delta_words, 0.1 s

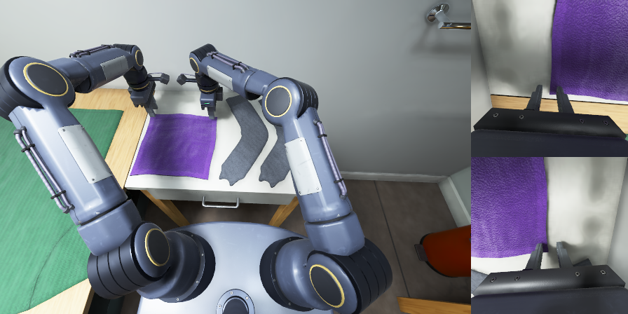R -87 617 545, 0 100 0, 5 0 100, 28. L -313 616 556, 0 100 0, -4 0 -100, 28. Base. Head 3 60. Camera 1445, 0 87 49, 100 0 0

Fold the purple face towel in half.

R right 0 tipaway 0 L up 1 near 1 B500500500
